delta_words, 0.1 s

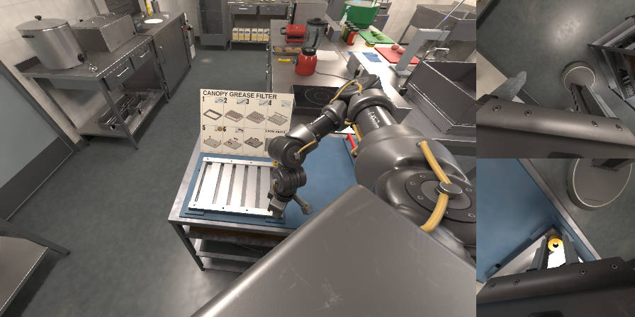R 144 637 315, 0 100 0, -54 0 -84, 26. L -600 374 -51, 0 100 0, 82 0 57, 110. Base. Head -35 48. Camera 699, 0 74 67, 100 0 0

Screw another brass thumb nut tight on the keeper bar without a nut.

R near 1 cw 13 open 10 L near 1 tipaway 0 B500500500
